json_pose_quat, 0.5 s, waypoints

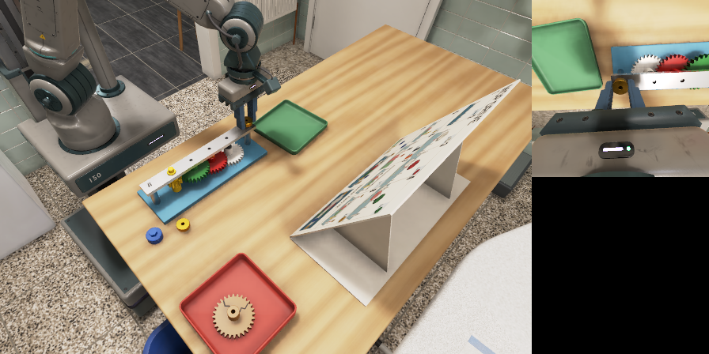R 455 236 90, 0 1 -100, -3 -100 -1, 25. Base. Camera 885 -177 617, -41 47 -78, 74 68 1
{"arm": {"position": [0.455, 0.236, 0.090], "rotation": [0.003, -1.000, 0.015, 0.000], "gripper": 0.025}, "base": [0.000, 0.000, 0.000]}

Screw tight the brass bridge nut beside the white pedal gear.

{"arm": {"rotation": [0.005, -0.905, 0.426, 0.003], "gripper": 0.000}, "base": [0.000, 0.000, 0.001]}
